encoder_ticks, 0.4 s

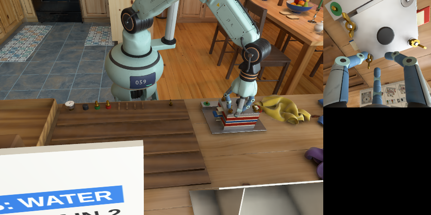R joints -24 40 80 -3 53 3, 524 238 121, -1 0 -100, 92 39 0, 44, tips 0 -32 148, 25 14 147, -25 15 146. Torso joints 278. Base. Camera 1040 -329 681, -70 32 -63, 38 92 5
1778,2506,2955,2008,2654,2081,44,0,-32,148,25,14,147,-25,15,146,278,0,0,2048

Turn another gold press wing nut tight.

1782,2550,2870,2013,2694,2074,43,0,-30,147,25,14,146,-26,15,146,278,0,0,2048
